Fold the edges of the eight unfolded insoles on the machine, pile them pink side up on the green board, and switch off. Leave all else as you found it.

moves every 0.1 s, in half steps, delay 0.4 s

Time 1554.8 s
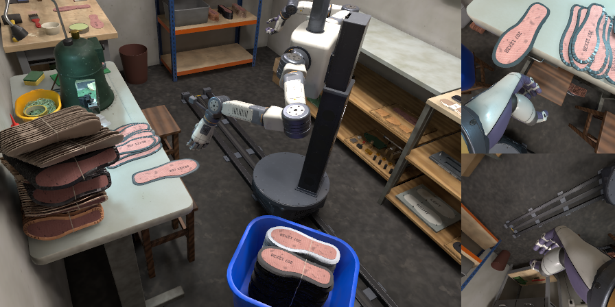C541 R573705802427531561524595480021t515529624i521564625m503565625r488565622l472567609e676664750 L477735547462573557519446582043t515481625i521424626m504424625r488424622l472424609e569672497

L527524482490402499500
L520518467484402509500
L515510452482406521500
L509504444478410533500
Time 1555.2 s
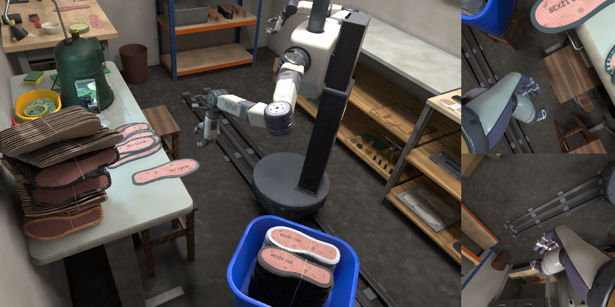C541 R573705802427531561524595480021t515529624i521564625m503565625r488565622l472567609e676664750 L484743555442574533455437563034t515476623i521428625m504425625r488425622l472424609e552671500

L503496436479414543500
L496490433478418552500
L493484430479424560500
L490482431481428567500
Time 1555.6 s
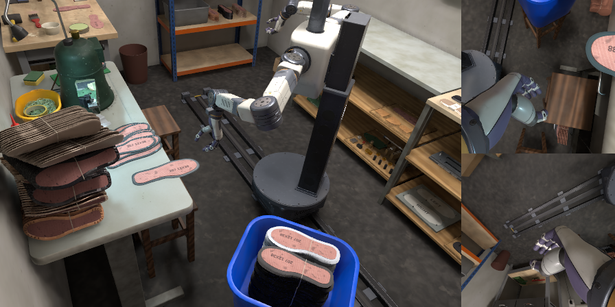C541 R573705802427531561524595480021t515529624i521564625m503565625r488565622l472567609e677664750 L487746548431571489430437534039t515480624i521427625m504425625r488425622l472424609e545669502

L488480430483436574500
L486482438485446573500
L489488460491466550500
L495496483
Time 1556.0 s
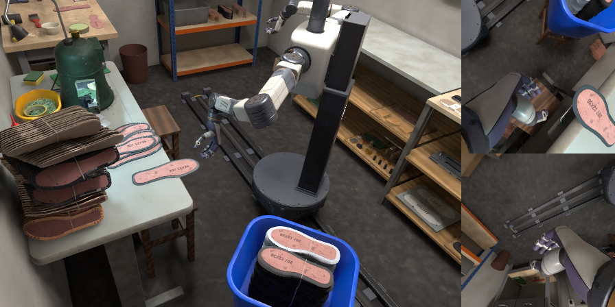C541 R573705802427531561524595480021t515529624i521564625m503565625r488565622l472567609e676664750 L486742531433536435448415506039t515480624i521426625m504425625r488425622l472424609e540668504

hold
L502500501500500500500
L500500500
hold
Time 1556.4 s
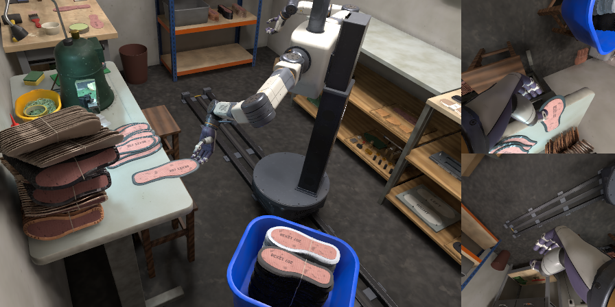C541 R573705802427531561524595480021t515529624i521564625m503565625r488565622l472567609e677664750 L484738520448506415484401502039t515480624i521426625m504425625r488425622l472424609e538669505

hold
hold
hold
hold
